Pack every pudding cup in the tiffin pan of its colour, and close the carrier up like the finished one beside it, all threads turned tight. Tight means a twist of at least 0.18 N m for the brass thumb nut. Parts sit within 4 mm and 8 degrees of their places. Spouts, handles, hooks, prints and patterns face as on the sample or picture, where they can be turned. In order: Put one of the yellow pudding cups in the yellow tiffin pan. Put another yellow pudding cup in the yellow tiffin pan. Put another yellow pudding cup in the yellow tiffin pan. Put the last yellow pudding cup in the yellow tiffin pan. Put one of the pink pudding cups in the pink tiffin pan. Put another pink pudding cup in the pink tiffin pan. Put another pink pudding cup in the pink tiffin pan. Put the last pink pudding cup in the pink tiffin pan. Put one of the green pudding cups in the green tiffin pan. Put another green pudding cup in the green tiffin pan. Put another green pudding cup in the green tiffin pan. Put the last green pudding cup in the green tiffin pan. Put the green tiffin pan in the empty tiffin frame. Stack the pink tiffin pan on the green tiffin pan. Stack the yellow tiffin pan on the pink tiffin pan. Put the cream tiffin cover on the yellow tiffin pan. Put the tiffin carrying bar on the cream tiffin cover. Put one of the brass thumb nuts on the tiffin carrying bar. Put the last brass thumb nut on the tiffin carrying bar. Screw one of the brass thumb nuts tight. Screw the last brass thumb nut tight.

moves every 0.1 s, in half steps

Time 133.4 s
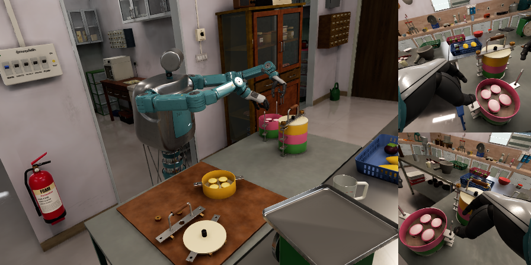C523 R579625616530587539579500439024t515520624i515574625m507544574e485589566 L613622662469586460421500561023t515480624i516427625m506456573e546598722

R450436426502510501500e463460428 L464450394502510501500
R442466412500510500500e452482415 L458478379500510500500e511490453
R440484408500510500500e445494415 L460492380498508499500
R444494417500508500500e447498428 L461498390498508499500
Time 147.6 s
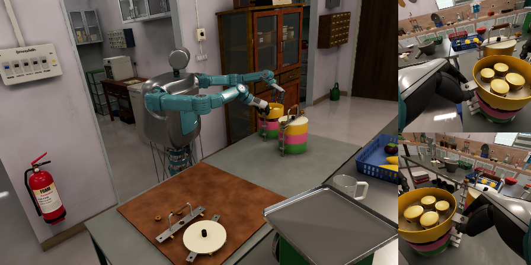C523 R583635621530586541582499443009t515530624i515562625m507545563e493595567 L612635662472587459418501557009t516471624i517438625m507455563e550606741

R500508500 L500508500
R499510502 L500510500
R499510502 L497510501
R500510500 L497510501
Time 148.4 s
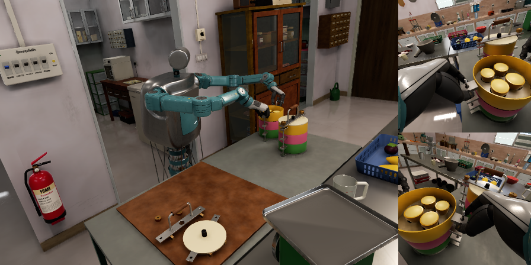C523 R583640621530586541582499443009t515530624i515562625m507545563e493598567 L612640662472587459418501557009t516471624i517438625m507455563e550608741

R500504500
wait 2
Rt501515496i503484495 Lt502485496i502516495
R498498499t500505499i501495499 L499496502t500495499i500505499
R497494498t500499500i500501500 L501494503t500501500i500499500
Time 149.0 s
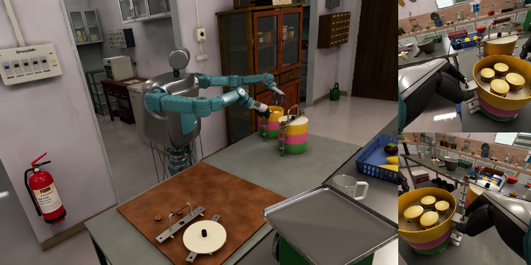C523 R583640621530586541582499443010t515529624i515563626m507545563e492598567 L612640662472587459418501557010t516471624i517437626m507455563e550608741

R498490496t500499500i500501500 L502492504t500501500i500499500
R495484493t500498500i500501500 L505486507t500501500i500498500
R492480491t500498500i500502500 L506480510t500502500i500498500
R489472487t500495500i500506500m500500502 L508470514t500505500i500494500m500500502
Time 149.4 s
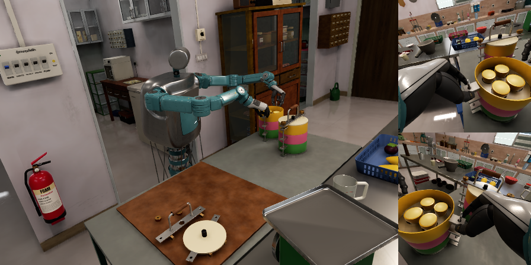C523 R581637619530586541582499443014t515527624i515565626m507545563e492597565 L613637664472587458418501557013t516473625i516435626m507455563e550607741

R490466485t500493500i500509500m500501504e491474483 L510466515t500507500i500492500m500501505
R494456490m499498507 L507468511i499493500m500500506
R498442496497498501500m499498508 L502468504t499503500m500500506
R499418497492492502500 L500464500500498500500m500500506
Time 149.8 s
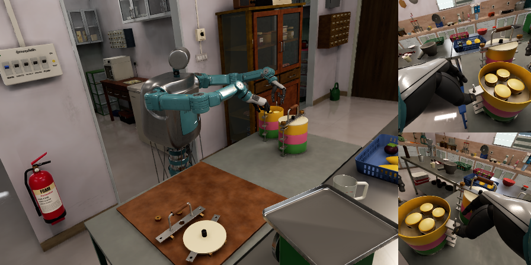C523 R580628617530587540582498443023t515520624i515574626m506544570e491591563 L614631666472587458418501557023t516479625i516427626m507456569e551605741

R500396493487488506500m500500504 L498454499503496499500m500501505
R493388473481484510500e491428504 L498446499507488500500
R482394451478480510500e482426495 L499440497512480500500
R474418421478480510500 L499434495514474499500
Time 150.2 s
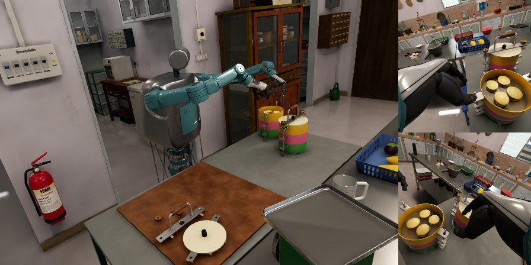C523 R579609613522592533587497451024t515520624i515574626m506543574e489577563 L614621666475588460415499552024t515480625i516426626m507457574e551600741

R467448396479480509500 L499430490515470497500
R463478384478480510500 L499434481517470498500
R460492380478480510500 L501438470517472498500
R460500380478478510500e453496450 L502448464514474499500
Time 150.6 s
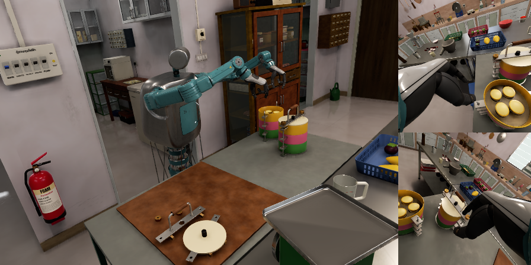C523 R570599588510598519594496467024t515520624i515574626m506544574e480574553 L614606662485593467405495530024t515480625i516426626m507457574e554592735

R462502381478480510500 L504460461513476498500
R465500392479482509500 L504474461512480500500
R469502406482484508500 L503486463510484499500
R477500427485488505500 L502494469507488500500
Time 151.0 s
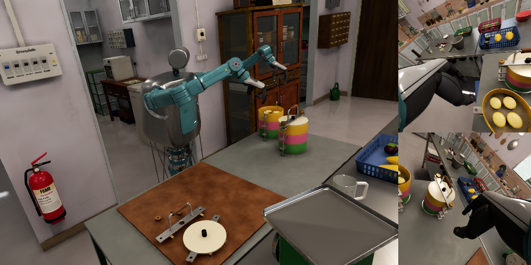C523 R562599564502600505598499480024t515520624i515574626m506544574e471574545 L615600654490596473401494515024t515480625i516426626m507457574e557586724

R483498449490492506500 L501496478505490499500
R491498476494496503500
R499500495497498501500
L500500500
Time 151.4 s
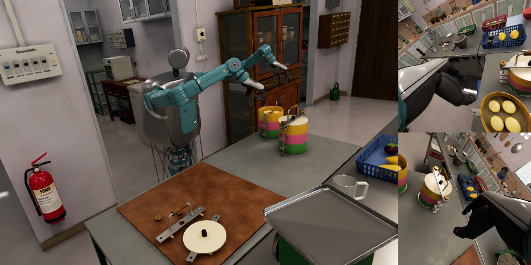C523 R560599557500600500599500484024t515520624i515574626m506544574e469574543 L615599651492596475401494510024t515480625i516426626m507457574e558584720

R500500500
hold
hold
Lt500501500i500498500m500500501
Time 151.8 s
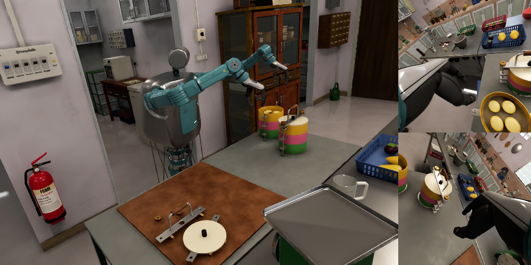C523 R560599557500600500599500485024t515520624i515574626m506544574e469574543 L615599651492596475401494510024t515480625i516426626m507457574e558584720

Lt500508501i501490501m499499512
Lt500519501i504479501m498487534
Lt500527499i506477499m499456547
Lt500525497i506480497m501442537
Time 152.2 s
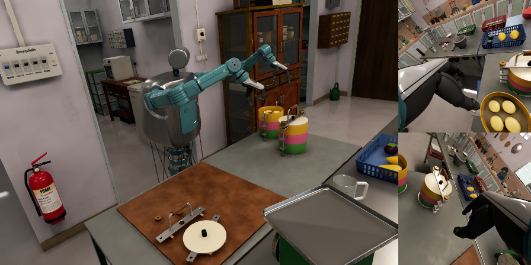C523 R560599557500600500599500485024t515520624i515574626m506544574e469574543 L615599651492596475401494510056t515497626i519407627m505444609e558584720

Li505487497m502451516
Lm501474502
hold
hold
Lm500499500
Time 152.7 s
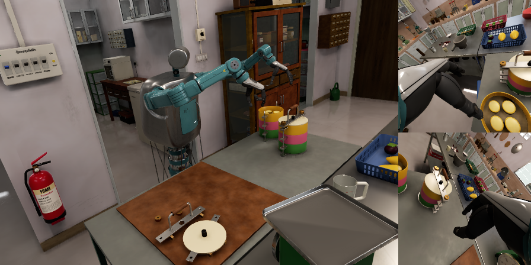C523 R560599557500600500599500485024t515520624i515574626m506544574e469574543 L615599651492596475401494510096t515512623i524394624m506394625e558584720

B500499499
B502496494
B505489484
B509481473
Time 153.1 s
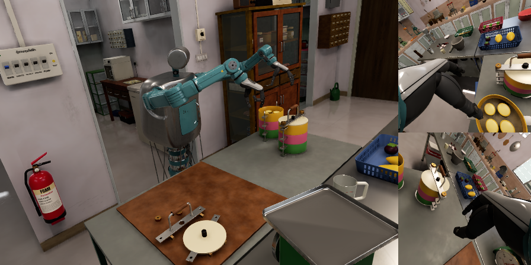C523 R557599553500600499598500482024t515520624i515574626m506544574e466574540 L615599646491596475401494513096t515513623i524394624m506394625e559584715

B512473463
B515466454
B516461445
B518456438
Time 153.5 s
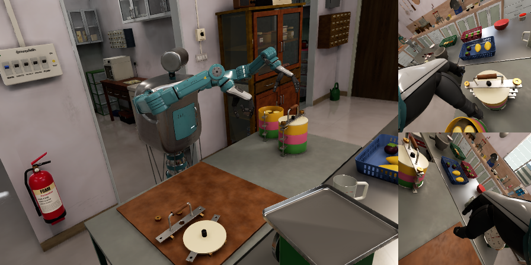C523 R539599522500600500595500469024t515520624i515574626m506544574e447574522 L609599606488596476404494526096t515513623i524394624m506394625e563584683

B520451432
B521447428
B522445424
B522444422
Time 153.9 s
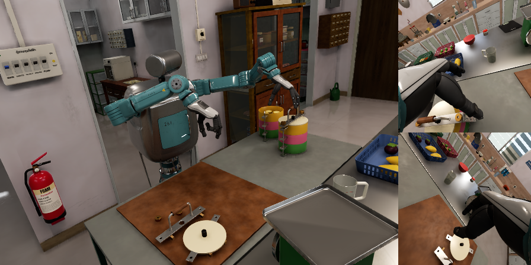C523 R501599478500600500586500449024t515520624i515574626m506544574e412574499 L588599545483596480412494547096t515513623i524394624m506394625e560584631

B522444422
B521444423
B521446426
B520450430
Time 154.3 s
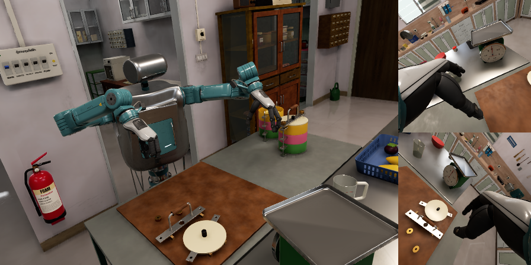C523 R451599442500600500572500430024t515520624i515574626m506544574e369574484 L551599487479596485425494566096t515513623i524394624m506394625e543584577

B519454436
B517459442
B515464450
B512470459
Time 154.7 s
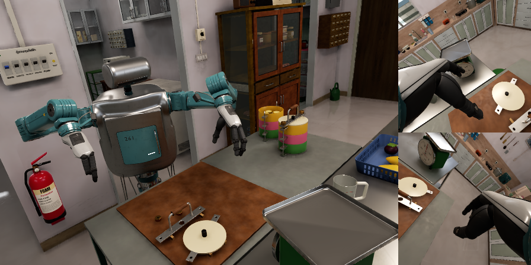C523 R403599422500600500557500418024t515520624i515574626m506544574e334574479 L510599447476596489439494579096t515513623i524394624m506394625e523584539

B510478468
B507486478
B503493490
hold
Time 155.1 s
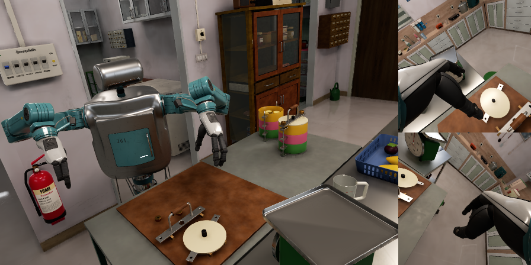C523 R390599418500600500552500415024t515520624i515574626m506544574e321574479 L498599437476596490444494582096t515513623i524394624m506394625e513584526

hold
hold
hold
hold
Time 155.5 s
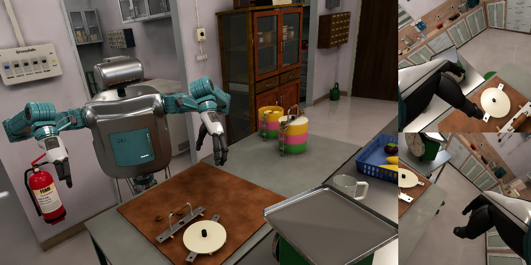C523 R390599419500600500552500415024t515520624i515574626m506544574e321574479 L498599438475596490444494582096t515513623i524394624m506394625e513584526

hold
hold
hold
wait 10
L494530494502492497500t500495501i500503501m500501500
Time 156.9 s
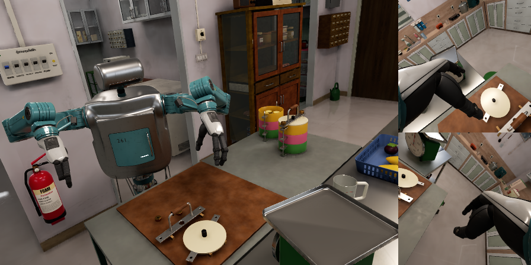C523 R390599419500600500552500415024t515520624i515574626m506544574e321574479 L498599438475596490444494582096t515513623i524394624m506394625e513584526

L487566490504484493500t500487502i500511502m500506500
L479598484508478491500t500483501i500516501m500512500
L479614481509474489500t500486501i500513500m500512500
L475626479510472487500t500488500i500510500m500512500
